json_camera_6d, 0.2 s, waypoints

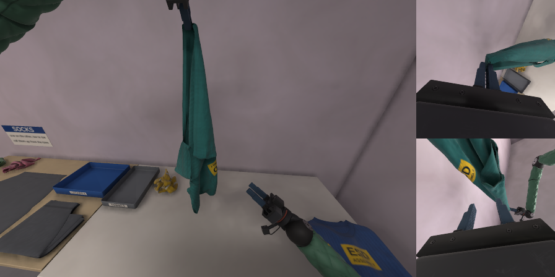R 172 201 553, -73 -62 28, -44 11 -89, 45. L -60 -342 409, 8 22 97, -8 97 -21, 4. Base. Head 6 26. Camera 758, 0 -90 -44
{"right": {"position": [0.172, 0.201, 0.553], "rotation": [-0.527, 0.775, 0.350, -0.437, 0.106, -0.893], "gripper": 0.045}, "left": {"position": [-0.060, -0.342, 0.409], "rotation": [0.994, 0.055, -0.098, -0.075, 0.975, -0.210], "gripper": 0.004}, "base": [0.000, 0.000, 0.000], "head": [0.101, 0.450]}

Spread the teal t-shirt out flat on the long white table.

{"right": {"position": [0.168, 0.200, 0.543], "rotation": [-0.639, 0.712, 0.291, -0.376, 0.041, -0.926], "gripper": 0.045}, "left": {"position": [-0.061, -0.342, 0.409], "rotation": [0.994, 0.056, -0.098, -0.075, 0.976, -0.206], "gripper": 0.000}, "base": [0.000, 0.000, 0.000], "head": [0.100, 0.451]}
